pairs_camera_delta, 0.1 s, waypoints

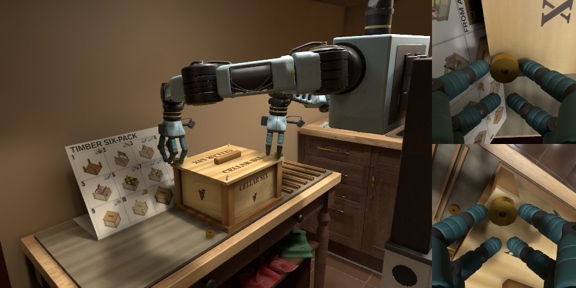R 201 28 1105, -5 95 29, -21 27 -94, 29, tips 18 -24 131, 19 22 131, -19 11 127, -19 -10 127. L -147 51 1069, -3 97 23, 65 19 -73, 29, tips 19 24 131, 19 -22 131, -19 -11 128, -19 10 127. Base. Camera 533, -3 -96 -27

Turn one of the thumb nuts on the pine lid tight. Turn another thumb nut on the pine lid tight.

R: position x=+2 y=+4 z=-12 rotation rx=-1.4 ry=-43.3 rz=-12.3 grip=+4 thumb thumb_x=+0 thumb_y=-1 thumb_z=+0 index index_x=+0 index_y=+3 index_z=+0 middle middle_x=+0 middle_y=+13 middle_z=+3 ring ring_x=+0 ring_y=-13 ring_z=+3 | L: position x=+12 y=+1 z=-7 rotation rx=-1.6 ry=-44.6 rz=-12.7 grip=+3 thumb thumb_x=+0 thumb_y=+1 thumb_z=+0 index index_x=+0 index_y=-3 index_z=+0 middle middle_x=+0 middle_y=-13 middle_z=+3 ring ring_x=+0 ring_y=+12 ring_z=+3 | base forward=+0 left=+0 turn_left=+0.0
